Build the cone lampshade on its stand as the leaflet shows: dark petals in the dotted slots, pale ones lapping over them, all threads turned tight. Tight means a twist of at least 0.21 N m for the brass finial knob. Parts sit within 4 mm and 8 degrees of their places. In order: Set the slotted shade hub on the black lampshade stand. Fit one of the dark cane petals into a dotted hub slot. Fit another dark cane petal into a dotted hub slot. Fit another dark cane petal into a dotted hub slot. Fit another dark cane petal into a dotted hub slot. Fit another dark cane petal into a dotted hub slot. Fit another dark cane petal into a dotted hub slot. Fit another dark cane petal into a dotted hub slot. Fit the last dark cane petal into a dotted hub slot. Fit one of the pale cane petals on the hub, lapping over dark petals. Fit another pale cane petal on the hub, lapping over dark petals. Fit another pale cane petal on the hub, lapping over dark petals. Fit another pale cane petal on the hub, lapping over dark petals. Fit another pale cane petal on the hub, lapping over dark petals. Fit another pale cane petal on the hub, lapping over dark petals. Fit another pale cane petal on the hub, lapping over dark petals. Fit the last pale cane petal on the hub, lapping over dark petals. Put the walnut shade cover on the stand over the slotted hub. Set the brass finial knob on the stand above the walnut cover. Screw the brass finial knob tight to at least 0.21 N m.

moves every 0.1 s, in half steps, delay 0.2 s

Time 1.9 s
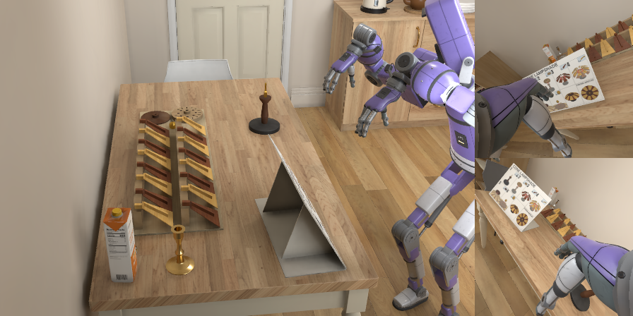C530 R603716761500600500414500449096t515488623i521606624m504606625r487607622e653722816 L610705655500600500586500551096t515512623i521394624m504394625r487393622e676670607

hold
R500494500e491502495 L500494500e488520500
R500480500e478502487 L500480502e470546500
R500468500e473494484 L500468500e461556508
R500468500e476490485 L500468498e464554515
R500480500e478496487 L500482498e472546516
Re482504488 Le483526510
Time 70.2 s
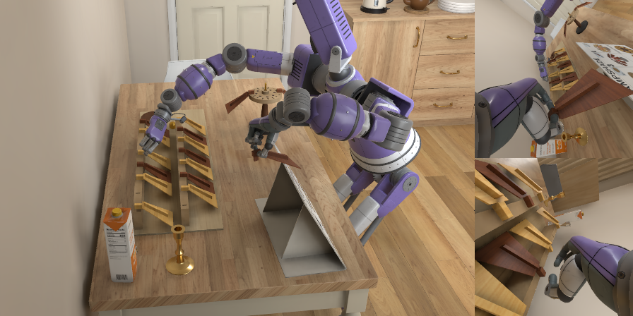C530 R416754693439578486513492401009t518530606i518564608m506543574r490540566e498685755 L516694586464592484540500409002t518466607i518443608m506455562r490457555e606672584

hold
hold
hold
hold
hold
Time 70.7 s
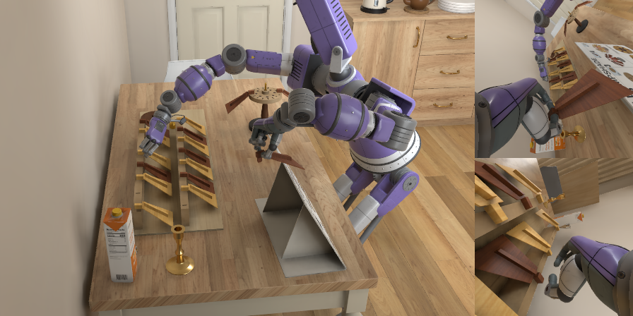C530 R416754693439578485513492401009t518530606i518564608m506543574r490540566e498685755 L516694585464592484541500409002t518466607i518443608m506455562r490457555e607672584

R498494502
R495462505
R490424514500500502500
R487406536503502504500e513442522
R482402561505506505500e515444534
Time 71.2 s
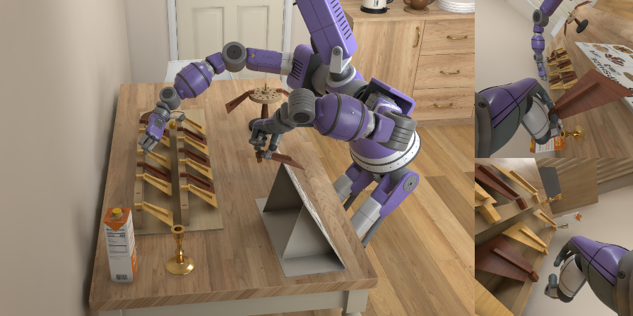C530 R414746694438577485513492401009t518530606i518564608m506543574r490540566e498680756 L516694585464592484541500409002t518466607i518443608m506455562r490457555e607672584

R479406582505508505500e522444539
R482420589506508503500e524454539 Lt500482489
R486426599506510503500
R490436604505512503500
R496444614505512503500
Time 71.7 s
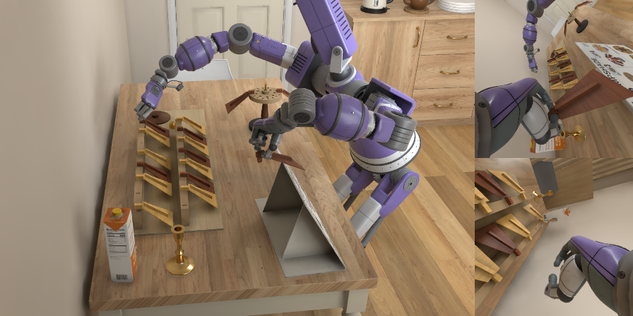C530 R410722716434575494506497400009t518530606i518564608m506543574r490540566e504667767 L516694585464592484541500409002t517466607i518443608m506455562r490457555e607672584

R500452617505512503500
R506462616504512501500
R510470618502514500500
R517480623502514498500
R523490620501514496500
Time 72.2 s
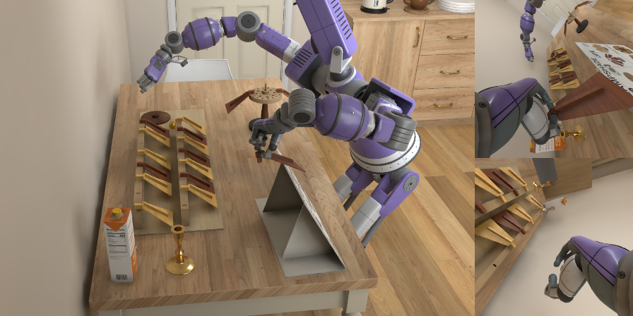C530 R410710748432573504495500400009t518530606i518564608m506543574r490540566e513660782 L516694585464592484541500409002t517466607i518443608m506455562r490457555e607672584

R529500619499514496500
R534512616499512494500
R543526617497510492500
R548536610495510491500
R554550599494510489500
